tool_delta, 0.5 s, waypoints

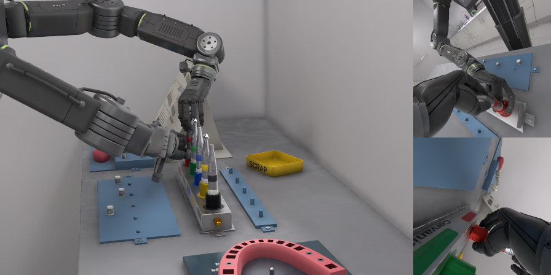R -51 458 1610, 77 41 48, -53 0 85, 24, tips 12 22 104, 19 60 105, 5 57 105, -8 35 47, -18 35 43. L -53 379 1610, 0 100 0, 47 0 88, 8, tips 14 -28 104, 18 -50 106, 3 -47 105, -11 -43 103, -23 -44 91. Base. Camera 514, -1 25 97, 100 3 0

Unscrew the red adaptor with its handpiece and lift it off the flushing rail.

R500500499509499504504t500498500i500502500m500503500r500499500l500500501 L501499500500500461492t501484494i499513495m500508496r500502500l500502500 B500500500
